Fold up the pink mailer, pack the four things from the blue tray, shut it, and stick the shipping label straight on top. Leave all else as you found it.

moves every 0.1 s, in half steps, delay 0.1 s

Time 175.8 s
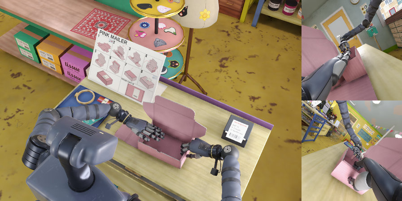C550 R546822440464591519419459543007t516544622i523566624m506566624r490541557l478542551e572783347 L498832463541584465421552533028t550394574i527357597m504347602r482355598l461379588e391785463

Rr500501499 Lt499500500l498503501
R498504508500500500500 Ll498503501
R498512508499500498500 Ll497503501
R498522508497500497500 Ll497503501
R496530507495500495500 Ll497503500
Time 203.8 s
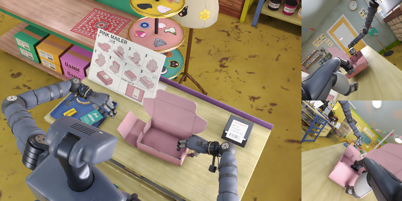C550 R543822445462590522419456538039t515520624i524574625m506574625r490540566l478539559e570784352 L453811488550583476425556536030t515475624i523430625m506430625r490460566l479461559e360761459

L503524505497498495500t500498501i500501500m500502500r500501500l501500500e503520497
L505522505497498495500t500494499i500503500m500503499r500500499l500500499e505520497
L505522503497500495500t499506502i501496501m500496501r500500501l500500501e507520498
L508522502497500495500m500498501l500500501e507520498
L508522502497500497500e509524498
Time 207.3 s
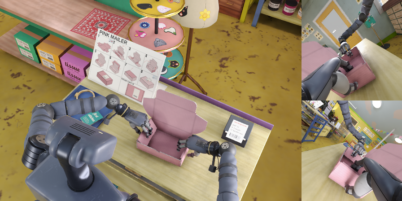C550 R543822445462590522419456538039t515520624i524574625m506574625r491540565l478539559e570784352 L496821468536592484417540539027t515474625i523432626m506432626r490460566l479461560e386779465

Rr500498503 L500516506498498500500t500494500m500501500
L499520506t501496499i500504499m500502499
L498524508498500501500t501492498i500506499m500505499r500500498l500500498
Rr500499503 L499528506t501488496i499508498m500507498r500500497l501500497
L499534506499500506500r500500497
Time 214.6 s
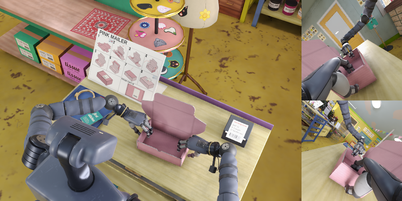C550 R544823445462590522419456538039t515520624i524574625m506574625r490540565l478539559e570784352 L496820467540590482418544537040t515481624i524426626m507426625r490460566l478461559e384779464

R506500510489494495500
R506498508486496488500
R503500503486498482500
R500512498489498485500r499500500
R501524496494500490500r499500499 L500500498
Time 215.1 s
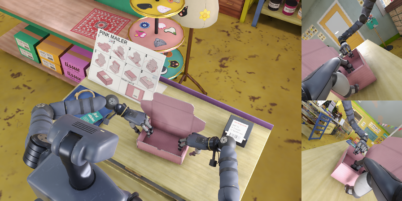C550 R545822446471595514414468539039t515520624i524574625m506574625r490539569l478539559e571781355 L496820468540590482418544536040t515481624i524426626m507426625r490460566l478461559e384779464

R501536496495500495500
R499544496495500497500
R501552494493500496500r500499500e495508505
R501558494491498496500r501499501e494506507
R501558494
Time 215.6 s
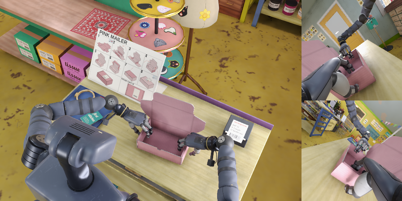C550 R545823447476596516412472539039t515520624i524574625m506574625r489541565l478539559e571780356 L496820467540590482418544537040t515481624i524426626m507426625r490460566l478461559e384779464

hold
hold
hold
R506538501487498503500t500497500i499503500m500504500 L504504509501498502500t500503500i500497500m500497500
R506522510486496505500 L501502513501496504500
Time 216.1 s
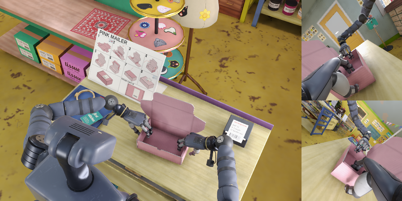C550 R545823447477596516412473538039t515520624i524574625m506574625r490541563l478539559e572779356 L496820467540590482418544537040t515481624i524426626m507426625r490460566l478461559e384779464

R505502512i500503500r500498505 L501496513503496511500
R503484505 L502490509506498516500
R501462502494500500500r500499503 L499476504509500523500
R500440498495500495500r500501500 L496460499510500527500
R501420494496498493500r500502498 L495434505511500523500e514440526
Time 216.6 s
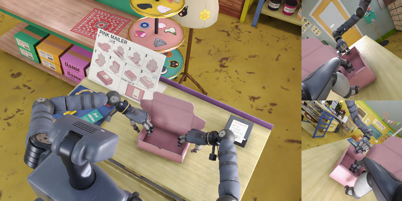C550 R546817448476597510411474538046t515517624i524577625m506578625r490538568l478539559e572777359 L495816470527596488412530537046t515484624i524423626m507423625r490460566l478461559e385774467

R504410491496502493500 L491420510508498516500
R515422483497512495500e525460473 L485434521503486511500
R522446470497522497500 L477462527500474508500
R529464460498530500500 L469482534498468508500
R534476455499536498500 L464492538499466506500
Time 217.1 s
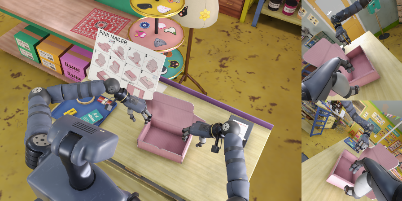C550 R550798443483598509415480549046t515517624i524577625m506578625r490540566l478539559e578767354 L490801475515599495405516526046t515484624i524423626m507423625r490460566l478461559e384761471

R537482451499536498500 L460502544499466506500
R537482451498536500500 L457506547499466506500
R537482451498536500500 L457508547500466506500
R534484455499534498500 L457508547500466506500
R521490472500520498500 L459508548499464506500e472484489
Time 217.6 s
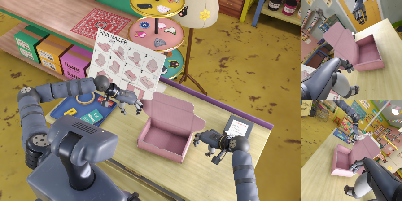C550 R560793430488598513436483575046t515517624i524577625m506578625r490540566l478539559e582763332 L479802487511599498401510494046t515484624i524423626m507423625r490460566l478461559e374757468

R506498491500506500500 L459508548499464506500
L459506550501466504500
L459508548500466506500
L460506546499464506500
L460506546499464506500
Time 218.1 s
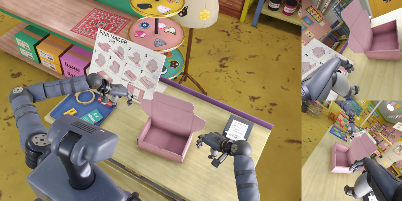C550 R562792428489598514441483579046t515517624i524577625m506578625r490540566l478539559e582761326 L468804501506600500408505461046t515484624i524423626m507423625r490460566l478461559e368754465

L460510546500466506500
L460514544500466506500
L460518544499466506500
L458522543499466504500
L452530544501464502500
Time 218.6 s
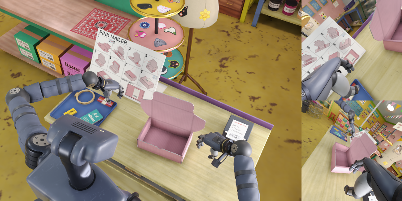C550 R562792428489598514441483579046t515517624i524577625m506578625r490540566l478539559e582761326 L457807513501600499426500433046t515484624i524423626m507423625r490460566l478461559e365754464

L447540547502464500500
L445552546502466500500
L449554541502468499500
L469534523502480499500e497504497
L490512508e501496502
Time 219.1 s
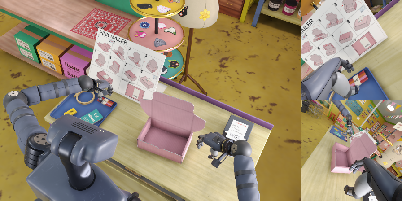C550 R562792428489599514441483579046t515517624i524577625m506578625r490540566l478539559e582761326 L443820525501600501451501413046t515484624i524423626m507423625r490460566l478461559e362756462

hold
L500498498
hold
hold
L498498500
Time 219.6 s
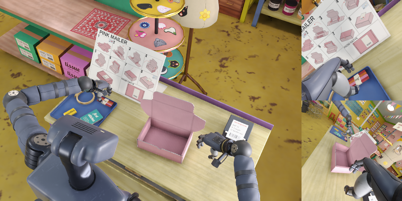C550 R562792428489598514441483579046t515517624i524577625m506578625r490540566l478539559e582761326 L443819525501600501451502413046t515484624i524423626m507423625r490460566l478461559e362755462

R499498498 L499496498
R499496496 L499494496
hold
hold
hold
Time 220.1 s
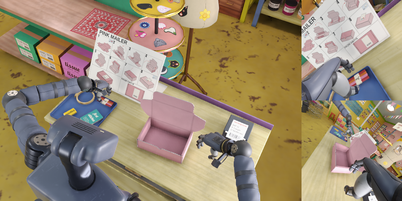C550 R562791427489598514441483579046t515517624i524577625m506578625r490540566l478539559e582761326 L442819524501600501451502413046t515484624i524423626m507423625r490460566l478461559e362755461

L487520486488500507500
L478536474478500513500
R498500500 L484536480484502508500
L494524492
L499514498500500502500
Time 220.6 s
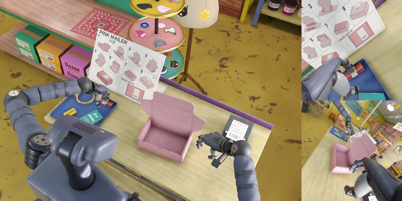C550 R561791428489598514441483579046t515517624i524577625m506578625r490540566l478539559e582761326 L439825520495599491450490414046t515484624i524423626m507423625r490460566l478461559e362756462

L499506498
L496502493
L492502490
R500500500 L491502485
L491500485
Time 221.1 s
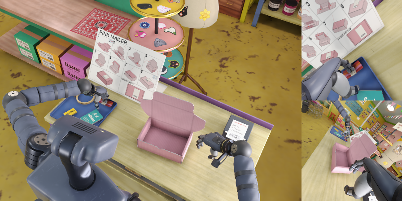C550 R562791428489598514441483579046t515517624i524577625m506578625r490540566l478539559e582761326 L438826518495599491451490414046t515484624i524423626m507423625r490460566l478461559e361756461

L491500485
L493500486
L494494490i500500499
L499486498500500498500m499500501
L513476516512500493500
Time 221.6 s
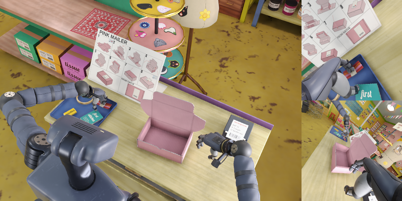C550 R562791428489598514441483579046t515517624i524577625m506578625r490540566l478539559e582761326 L436825515495599491451490414046t515484624i524423625m507423625r490460566l478461559e359755459

L523474531521500489500
L519484523515500491500i500500501
Lm501500499
hold
L500500500
L500502500t500502500i500498500m500498500
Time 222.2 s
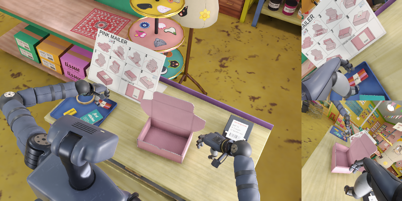C550 R562791428489598514441483579046t515517624i524577625m506578625r490540566l478539559e582761326 L440821520501600501450501413046t515484624i524423626m507423625r490460566l478461559e359755459

L503512503500496500500
L504522507500490500500
L503528505
L500528502
L498522500
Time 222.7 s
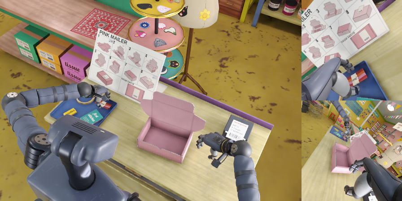C550 R562791428489598514441483579046t515517624i524577625m506578625r490540566l478539559e582761326 L440826521501600501454501411050t515486624i524421626m506421625r490460566l478461559e360757460

L499514498
hold
Lm500498501
hold
L500506500
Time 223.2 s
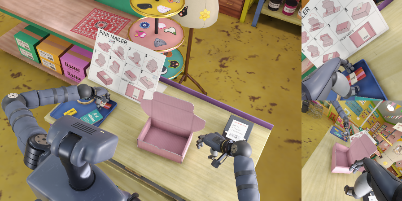C550 R562791427489598514441483579046t515517624i524577625m506578625r490540566l478539559e582761326 L440828521501600502454502411049t515485624i524421626m506422625r490460566l478461559e361758460

Lt500496501i500504500m500503501
Lt500495500i500505500m500504500
Li500505500m500505500
Lt500495500i500506500m500506500
Li500506500m500505500
Lt500495500i500506500m500505500
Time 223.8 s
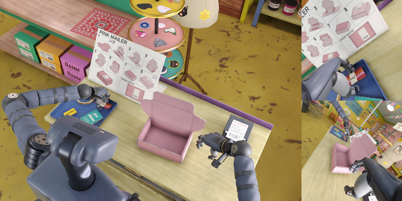C550 R562791427489598514441483579046t515517624i524577625m506578625r490540566l478539559e582761326 L440828521501600501454501411042t515484624i524427626m506427625r490460566l478461559e361758460

Lt500494500i500506500m500506500
Lt501493500i500506500m500505500
Li500506500m500505500
Lt501492500i500506500m500506500
Lt500492500i500506500
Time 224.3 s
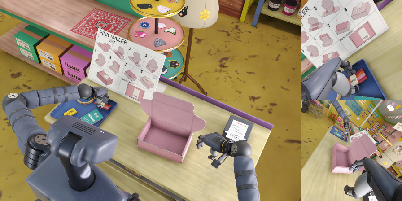C550 R562791427489598514441483579046t515517624i524577625m506578625r490540566l478539559e582761326 L440828521501600501454501411031t515483625i524437626m506436626r490460566l478461559e361758460

Lt500491500i500506500m500506500
Lt500490499i500506500m500506500
Lt501488499i500507500m500506500
Lt501489499i500507500m500506500
Lt501490499i500508498m500506499
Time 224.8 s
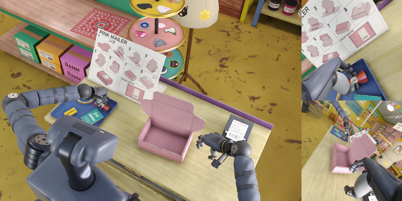C550 R562791427489598514441483579046t515517624i524577625m506578625r490540566l478539559e582761326 L440828521501600501454501411018t514477625i524445626m506444626r490460566l478461559e361758460

Lt500490499m500507499
Lt500490499m500507499
Lt500490499
Lt501490498i500501500m500503499
Lt502485496i499502499m499505497r500500498l501500498
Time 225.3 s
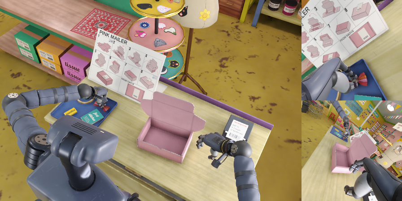C550 R562791427489598514441483579046t515517624i524577625m506578625r490540566l478539559e582761326 L440828521501600501454501411004t514472626i523455624m507451626r490460566l478461559e361758460

Lt502481495i498504498m499507496r500500497
Lr500500497l501500497
Lr500500497
Lr500500497l501500498
L500506502r500500497l500500498
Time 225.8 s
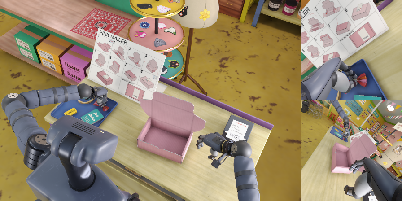C550 R562791427489598514441483579046t515517624i524577625m506578625r490540566l478539559e582761326 L440828521501600501454502411000t514468625i523454624m507452625r490460563l479461556e361758460

L500500502r500500497l500500498
L500490502r500500497l500500498
L498480500l500499498
L500462500i499505498r500499498l500499498
L500452500498500501500t502486496
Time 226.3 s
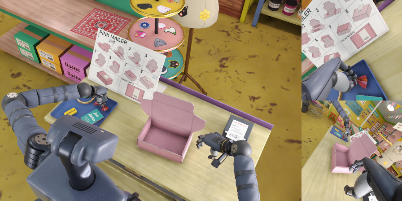C550 R562791428489599514441483579046t515517624i524577625m506578625r490540566l478539559e582761326 L440825521501600501454501411000t514467625i523454624m507452625r491460559l479460553e360757460

L500466500r499499498l500499499
Lr499499499l500499499
L500500500
Lr500498499l500499499
hold
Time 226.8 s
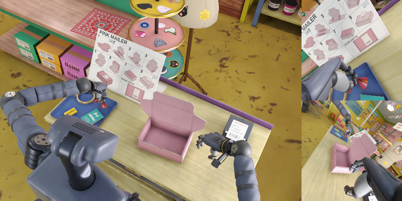C550 R562791428489598514441483579046t515517624i524577625m506578625r490540566l478539559e582761326 L440819521500600500454500411000t514467625i524454624m507452626r490459557l478459551e360755460

L505496497500502500500
L525474483500516500500
L547450468500530500500e506484508
L558442457500536500500
L558450450500538500500
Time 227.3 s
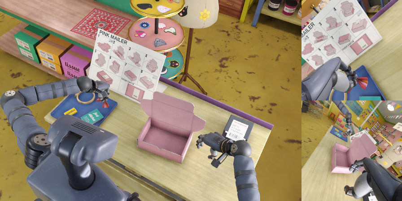C550 R561791428489599514441483579046t515517624i524577625m506578625r490540566l478539559e582761326 L445813518500600500444500417000t514467625i524454624m507452626r490457556l478458551e360754461

L551464451500538500500
L545476451498538500500
L542484449498538500500
L543490445500538500500
L543492443500536500500
